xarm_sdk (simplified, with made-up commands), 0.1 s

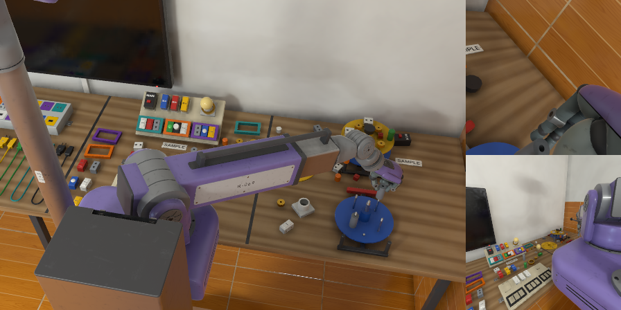R 433 -551 149, 1 0 -100, 26 -96 1, 14, tips 14 32 122, 24 61 123, 6 60 123, -7 29 65, -17 31 57. Base. Camera -623 -305 1312, 68 13 -72, 19 -98 0
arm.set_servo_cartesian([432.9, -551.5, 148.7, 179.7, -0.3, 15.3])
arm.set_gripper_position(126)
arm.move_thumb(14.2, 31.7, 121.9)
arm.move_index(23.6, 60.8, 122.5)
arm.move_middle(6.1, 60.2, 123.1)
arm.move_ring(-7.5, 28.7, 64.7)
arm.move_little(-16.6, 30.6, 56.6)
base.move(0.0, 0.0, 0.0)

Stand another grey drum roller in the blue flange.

arm.set_servo_cartesian([434.0, -552.9, 141.6, 179.7, -0.7, 15.3])
arm.set_gripper_position(4)
arm.move_thumb(15.0, 44.6, 117.9)
arm.move_index(22.6, 55.1, 121.6)
arm.move_middle(5.8, 54.9, 120.8)
arm.move_ring(-7.7, 29.0, 63.6)
arm.move_little(-16.2, 30.6, 57.1)
